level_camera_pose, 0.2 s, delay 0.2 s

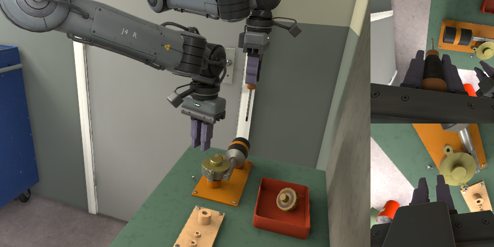R 55 356 707, 0 100 0, 77 0 -63, 17. L 191 221 842, 0 100 1, -40 1 -92, 28. Base. Camera 461, 2 40 92, 100 -5 0
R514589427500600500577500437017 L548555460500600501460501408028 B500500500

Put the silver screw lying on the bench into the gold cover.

R510590430500600500560500420017 L548555460500600501460501408000
